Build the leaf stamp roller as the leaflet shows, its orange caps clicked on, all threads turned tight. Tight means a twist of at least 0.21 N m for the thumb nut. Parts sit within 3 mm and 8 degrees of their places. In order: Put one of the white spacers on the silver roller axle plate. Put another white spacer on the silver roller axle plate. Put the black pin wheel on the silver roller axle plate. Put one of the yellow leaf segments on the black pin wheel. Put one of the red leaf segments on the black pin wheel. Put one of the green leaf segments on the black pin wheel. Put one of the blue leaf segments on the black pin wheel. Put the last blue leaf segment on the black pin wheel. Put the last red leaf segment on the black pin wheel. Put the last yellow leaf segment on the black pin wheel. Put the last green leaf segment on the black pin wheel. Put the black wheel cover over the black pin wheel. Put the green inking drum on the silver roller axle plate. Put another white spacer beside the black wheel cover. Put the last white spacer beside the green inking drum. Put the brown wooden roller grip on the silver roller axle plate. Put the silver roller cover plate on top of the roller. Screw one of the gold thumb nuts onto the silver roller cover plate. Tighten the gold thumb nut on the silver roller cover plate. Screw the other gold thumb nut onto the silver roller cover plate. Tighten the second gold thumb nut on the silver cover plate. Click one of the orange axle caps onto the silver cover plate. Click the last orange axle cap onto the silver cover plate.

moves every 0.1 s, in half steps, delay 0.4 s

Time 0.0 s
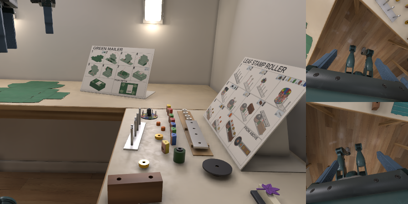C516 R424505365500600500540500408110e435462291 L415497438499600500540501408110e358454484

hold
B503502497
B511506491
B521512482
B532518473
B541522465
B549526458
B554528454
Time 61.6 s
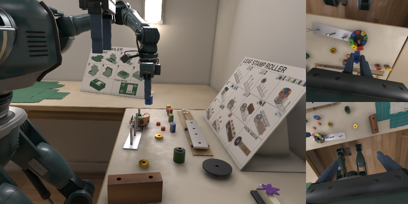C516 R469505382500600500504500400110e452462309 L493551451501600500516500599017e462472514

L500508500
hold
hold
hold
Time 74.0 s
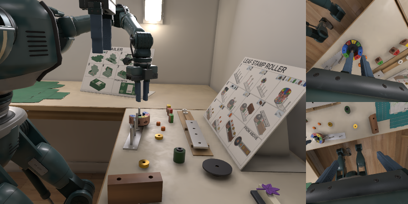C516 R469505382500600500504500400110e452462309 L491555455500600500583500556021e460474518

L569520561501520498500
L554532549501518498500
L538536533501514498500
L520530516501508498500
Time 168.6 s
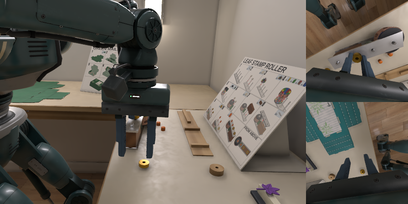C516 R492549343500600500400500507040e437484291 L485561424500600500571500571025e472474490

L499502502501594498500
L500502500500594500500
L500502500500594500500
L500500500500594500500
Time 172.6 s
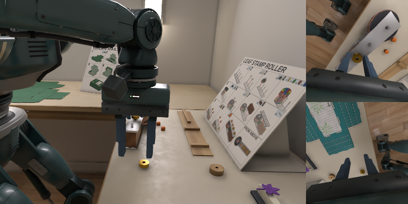C516 R492549343500600500400500507040e437484291 L485561424500600500586500552036e473481493

L501500498500384500500e498484492
L502500501499386502500
L500500500499384502500
L500500500500384500500
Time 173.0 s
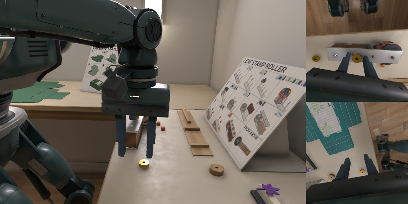C516 R492549343500600500400500507040e437484291 L485561424500600500517500599036e473478493

L501500498500384500500
L500500500499392502500e497482491
L500500500499432502500
L500500500500474500500
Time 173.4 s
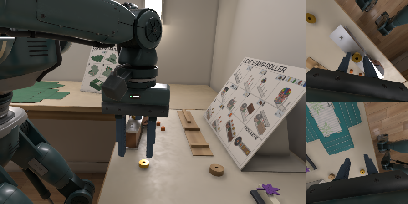C516 R492549343500600500400500507040e437484291 L485561424500600500436500577036e472476492

L500500500
hold
L500500500500504500464
L500500500500518500500
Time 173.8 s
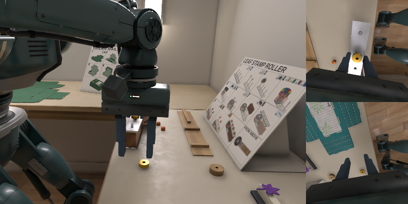C516 R492549343500600500400500507040e438484291 L485561424500600500401500516036e472472490

L500500500500538500500
L500500500500568500500
L500500500501594498500
L500500500501608498500
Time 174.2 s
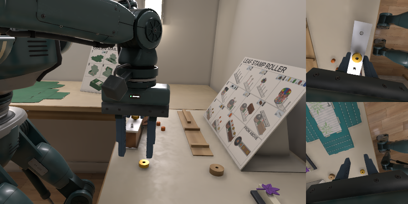C516 R492549343500600500400500507040e437484291 L485561424500600500401500515035e472472490

L500500500500608500500
L500500500500608500500
L500500500501608498500e501506503
L500500500501608498500
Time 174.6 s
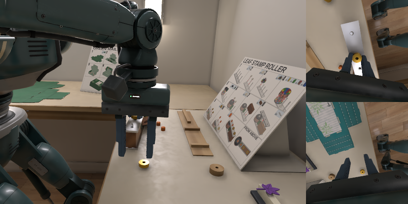C516 R492549343500600500400500507040e437484291 L485561424500600500419500558025e472474491

L500500500500610500500
L500500500500610500500
L500500500501608498500
L500500500501608498500e501504503
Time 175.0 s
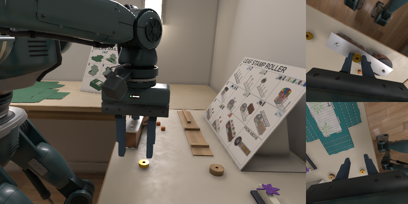C516 R492549343500600500400500507040e437484291 L485561424500600500485500599025e473477492

L499500502500608500500
L499500502500608500500
L500500500501610498500
L500500500501608498500e501506498
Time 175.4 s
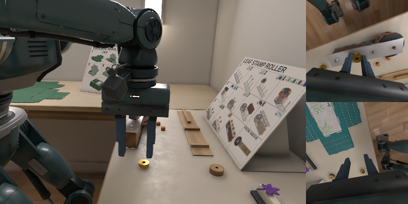C516 R492549343500600500400500507040e437484291 L485561424500600500562500579025e473480493

L500500500501608498500
L500500500500606500500
L500500500500608500500e499502504
L500500500500610500500
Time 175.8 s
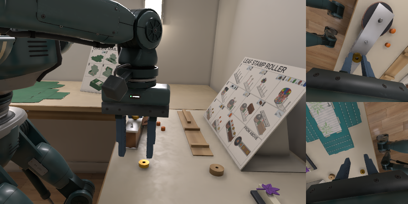C516 R492549343500600500400500507040e437484291 L485561424500600500599500510025e473482494

L500500500498608499500
L500500500498610499500
L500500500499608497500
L500500500501610498500e500498500
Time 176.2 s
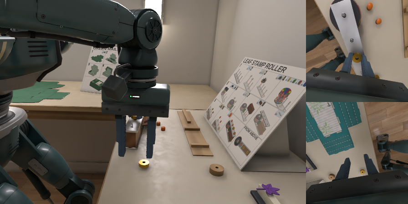C516 R492549343500600500400500507040e437484291 L485561424500600500576501435025e473483494

L500500500500608500500
L500500500500608500500
L500500500501610498500
L500500500501610498500
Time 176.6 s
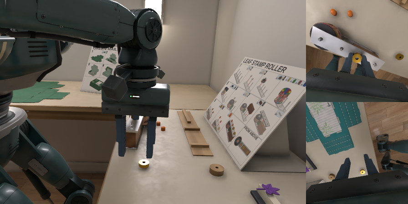C516 R492549343500600500400500507040e437484291 L485561424500600500506500400025e473485495

L500500500501602498500
L500500500500564500500e500498500
L502500501500524500500
hold
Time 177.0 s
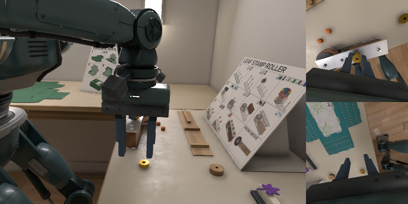C516 R492549343500600500400500507040e437484291 L485561424500600500433500426025e473486495

hold
L500500500501484498511
L500500500501462498500
L500500500500430500500
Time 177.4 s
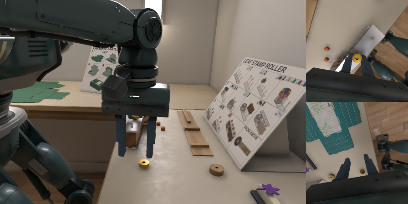C516 R492549343500600500400500507040e437484291 L485561424499600500406499467025e473486495

L500500500498402499500
L500500500498386499500e499494502
L499500502499382502500
L500500500499382502500
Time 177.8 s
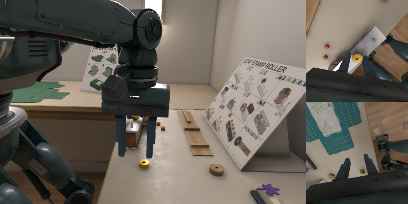C516 R492549343500600500400500507040e437484291 L485561424500600500411500455036e473486495

L500500500499382502500e499490497
L500500500500382500500
L500498500500384500500
L500500500499382502500
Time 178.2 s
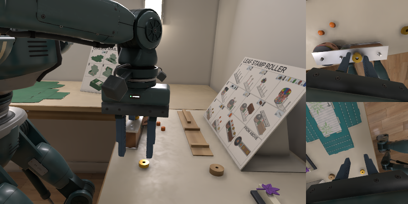C516 R491549343500600500400500507040e437484291 L485561424500600500469500405036e473485495

L500500500499382502500
L500500500500384500500e498488499
L498500499500384500500
L498500499500382500500
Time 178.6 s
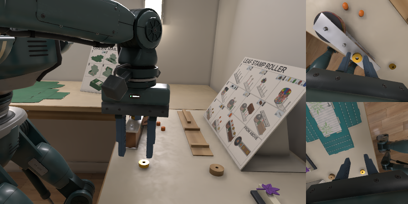C516 R492549343500600500400500507040e437484291 L485561424500600500553500415036e473483494

L500500500499382502500
L500500500499382502500e498488499
L500500500500382500500
L500500500500384500500
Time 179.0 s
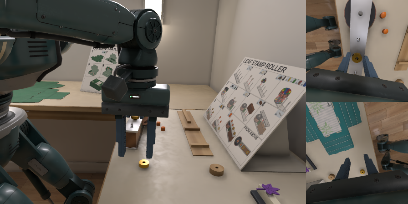C516 R491549343500600500400500507040e437484291 L485561424500600500599500486036e473482494

L500500500500384500500
L500500500500382500500
L501500498500382500500e499488494
L501500498499382502500
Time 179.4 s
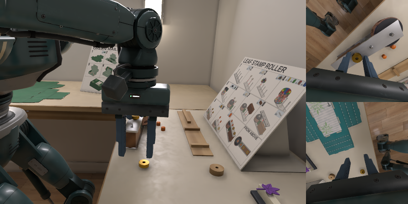C516 R492549343500600500400500507040e437484291 L485561424500600500574500567036e473480493

L500498500499382502500
L500500500500384500500e497482493
L500500500500384500500
L500500500500384500500
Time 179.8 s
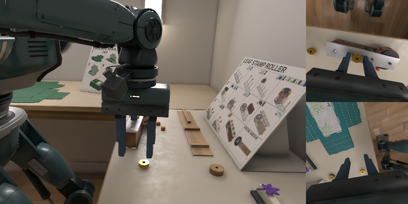C516 R492549343500600500400500507040e437484291 L485561424500600500497500600036e473478492

L500500500499390502500
L500500500499432502500
L502500501500472500500
hold
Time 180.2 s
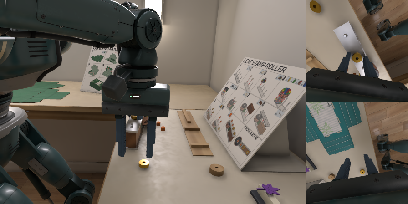C516 R491549343500600500400500507040e437484291 L485561424500600500422500562036e472475491

hold
L500500500500520500464
L500500500500540500500
L500500500500570500500
